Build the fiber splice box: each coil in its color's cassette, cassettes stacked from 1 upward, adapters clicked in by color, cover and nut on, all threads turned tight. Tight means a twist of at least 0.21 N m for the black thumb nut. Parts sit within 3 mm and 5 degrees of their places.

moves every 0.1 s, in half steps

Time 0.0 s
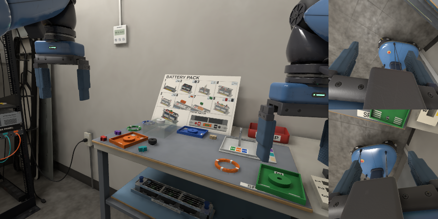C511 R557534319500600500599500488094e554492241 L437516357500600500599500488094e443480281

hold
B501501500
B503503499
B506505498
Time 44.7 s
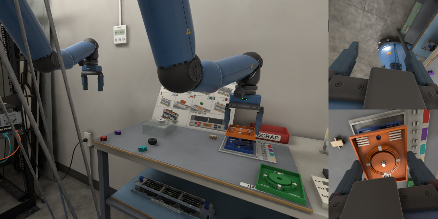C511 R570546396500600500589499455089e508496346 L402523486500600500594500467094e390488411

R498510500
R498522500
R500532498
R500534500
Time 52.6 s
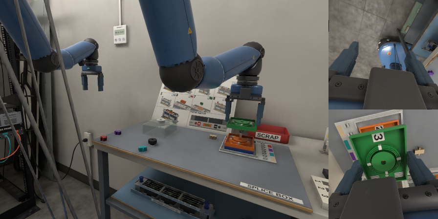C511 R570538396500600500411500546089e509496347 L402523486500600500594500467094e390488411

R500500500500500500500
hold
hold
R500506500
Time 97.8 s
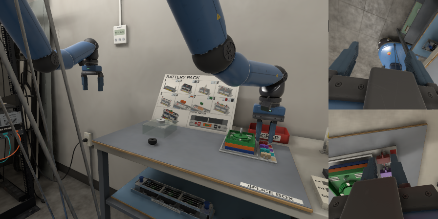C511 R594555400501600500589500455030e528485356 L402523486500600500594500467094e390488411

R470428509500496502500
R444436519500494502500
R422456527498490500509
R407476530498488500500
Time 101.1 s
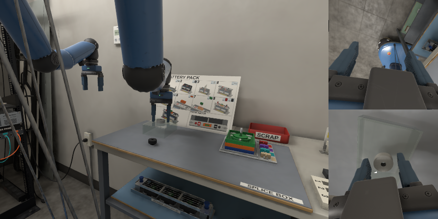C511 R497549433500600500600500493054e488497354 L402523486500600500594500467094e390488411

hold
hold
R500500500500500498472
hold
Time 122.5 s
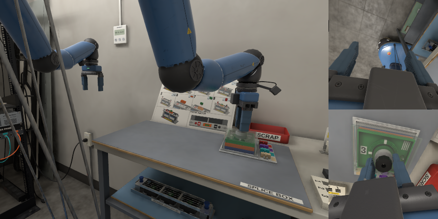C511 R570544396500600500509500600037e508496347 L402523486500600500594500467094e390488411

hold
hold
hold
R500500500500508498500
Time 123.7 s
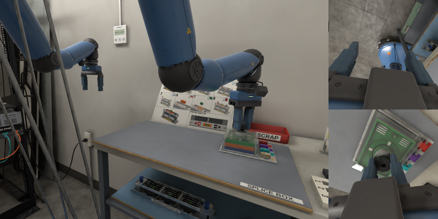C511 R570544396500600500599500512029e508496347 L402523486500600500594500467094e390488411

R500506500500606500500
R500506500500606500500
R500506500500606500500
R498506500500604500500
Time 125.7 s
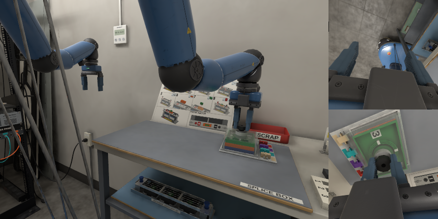C511 R570544396500600500420500560029e509496347 L402523486500600500594500467094e390488411

hold
hold
R500506500500498500510
R500506500500498500508
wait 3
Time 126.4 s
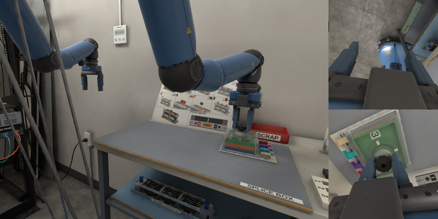C511 R570545396500600500421500561037e508496347 L402523486500600500594500467094e390488411

hold
R498500500500476500500
R498498500500436500500
R500498500500408500500
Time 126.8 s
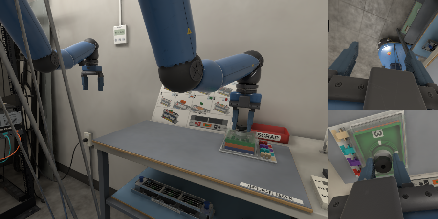C511 R570545396500600500409500541037e508496347 L402523486500600500594500467094e390488411

R500498500500398500500
R500500500500398500500
R500500498500398500500
R500500498500398500500
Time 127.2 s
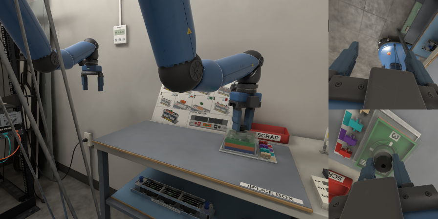C511 R570545396500600500407500464037e508496347 L402523486500600500594500467094e390488411

R500498500500398500500
R500498500500398500500
R500498500500398500500
R500500500500398500500
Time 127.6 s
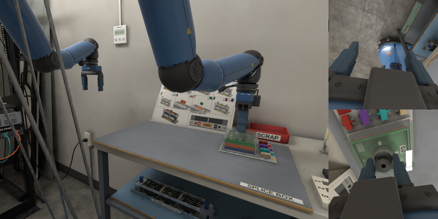C511 R570545396500600500459500409037e508496347 L402523486500600500594500467094e390488411

R500500500500398500500
R500498500500398500500
R500498498500398500500
R500498498500398500500
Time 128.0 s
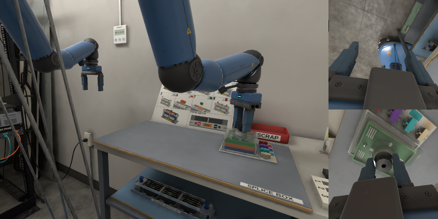C511 R570544396500600500536500407037e508496346 L402523486500600500594500467094e390488411

R498500500500398500500
R500500500500398500500
R500498500500398500500
R500498500500398500500
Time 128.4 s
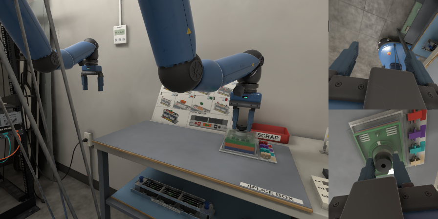C511 R570544396500600500591500459037e508496346 L402523486500600500594500467094e390488411

R500500500500398500500
R500500500500398500500
R500498500500398498500
R500498500500398498500
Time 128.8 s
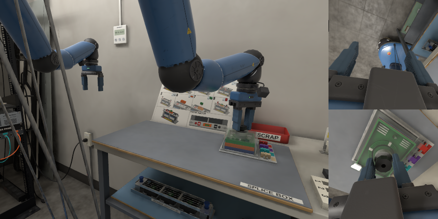C511 R570544396500600501593500536037e508496346 L402523486500600500594500467094e390488411

R500498500498398500500
R500498500498398500500
R500500500500398500500
R498500498500398500500
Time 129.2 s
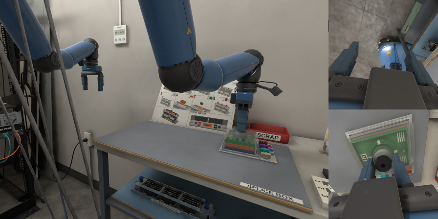C511 R570544396500600500541500591037e508496347 L402523486500600500594500467094e390488411

R498500498500398500500
R500500500500422500500
R500498500500464500500
R500498500500490500500
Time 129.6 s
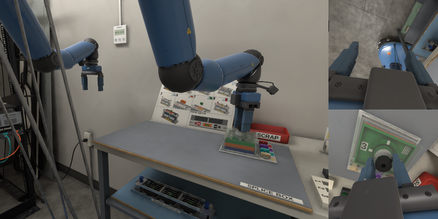C511 R570544396500600500487500599037e508496347 L402523486500600500594500467094e390488411

hold
R500500500500500500482
hold
hold
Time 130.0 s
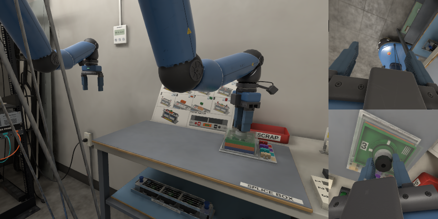C511 R570544396500600500486500599030e508496347 L402523486500600500594500467094e390488411

hold
hold
hold
R500500500500524500500
R500500500500566500500
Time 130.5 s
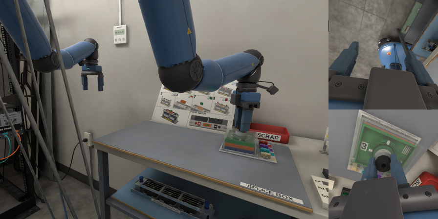C511 R570544396500600500494500600029e508496347 L402523486500600500594500467094e390488411

R500502500502594500500
R500502500500602500500
R500502500500602500500
R500504500500602500500
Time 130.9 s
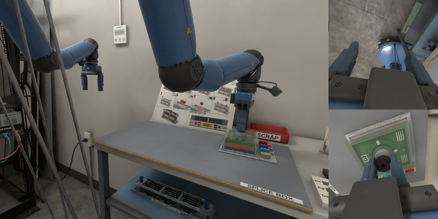C511 R570544396500600500563500577029e508496347 L402523486500600500594500467094e390488411

R500504500500602500500
R500506500500602500500
R500506500500602500500
R500506498500602500500
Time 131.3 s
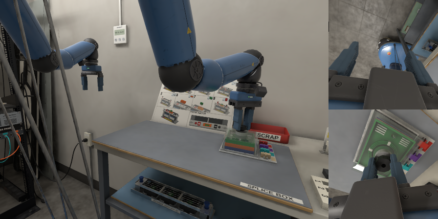C511 R570544396500600500599500510029e509496347 L402523486500600500594500467094e390488411

R500506498500602500500
R500506500500602500500
R498506500500602500500
R498506500500602500500
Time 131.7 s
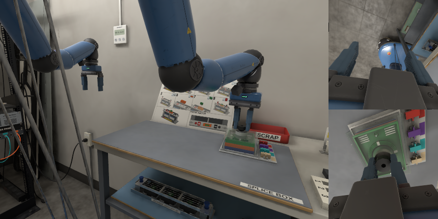C511 R570544396500600500578500437029e509496347 L402523486500600500594500467094e390488411

R498506500500602500500
R498506500500602500500
R498506500500602500500
R498506500500602500500
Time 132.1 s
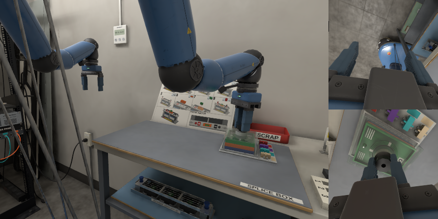C511 R570544396500600500510500401029e508496347 L402523486500600500594500467094e390488411

R498506500500602500500
R498506500500602500500
R498506500500602500500
R498506500500602500500
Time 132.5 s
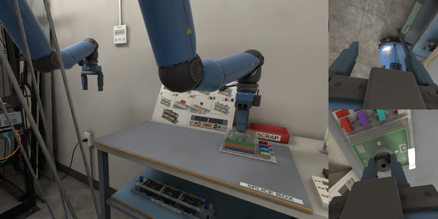C511 R570544396500600500437500422029e508496347 L402523486500600500594500467094e390488411

R498506500500602500500
R498506500500602500500
R498506500500602500500
R500506500500602500500
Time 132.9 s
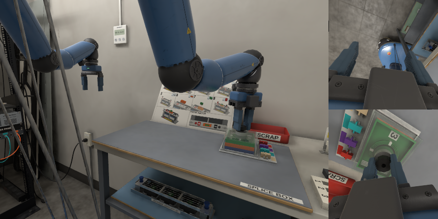C511 R570544396500600500401500489029e508496347 L402523486500600500594500467094e390488411

R500506500500604500500
R500506500500604500500
R500506500500578500500
R500506500500536500500
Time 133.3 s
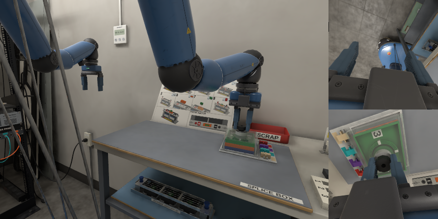C511 R570544396500600500418500557029e508496347 L402523486500600500594500467094e390488411

hold
hold
R500506500500500500510
R500506500500500500508
hold
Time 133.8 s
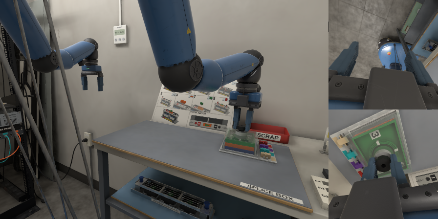C511 R570544396500600500421500561029e508496347 L402523486500600500594500467094e390488411

hold
R500502500500492500500
R498498500500456500500
R498498500500418500500
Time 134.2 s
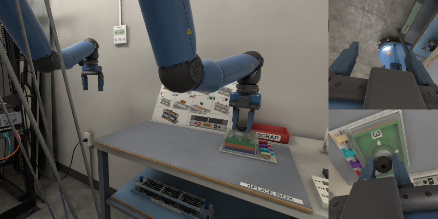C511 R570545396500600500413500549037e508496347 L402523486500600500594500467094e390488411

R500498500500400500500
R500498500500398500500
R500500500500398500500
R500500498500398500500
